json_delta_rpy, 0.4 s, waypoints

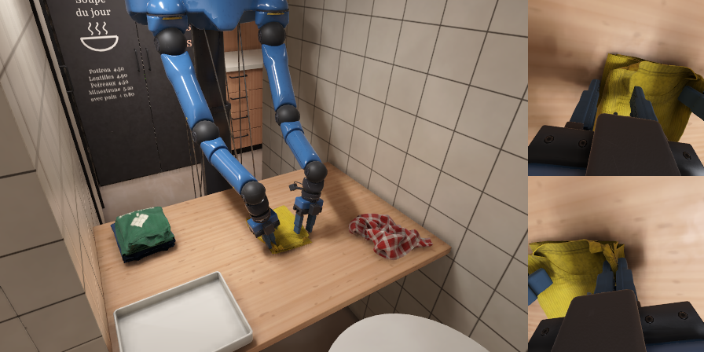R 638 -92 25, 10 24 -96, 1 -97 -24, 7. L 638 45 36, 10 -22 -97, -1 -97 22, 44. Base. Camera 1389 -536 829, -75 41 -52, 48 88 1

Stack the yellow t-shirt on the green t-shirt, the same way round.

{"right": {"position": {"x": -1.0, "y": 0.4, "z": -1.8}, "rotation": {"roll": -0.2, "pitch": -0.2, "yaw": 0.0}, "grip": 0.00}, "left": {"position": {"x": -0.2, "y": -2.5, "z": -6.4}, "rotation": {"roll": 0.1, "pitch": 0.0, "yaw": 0.0}}, "base": {"forward": 0.0, "left": -0.1, "turn_left": 0.0}}
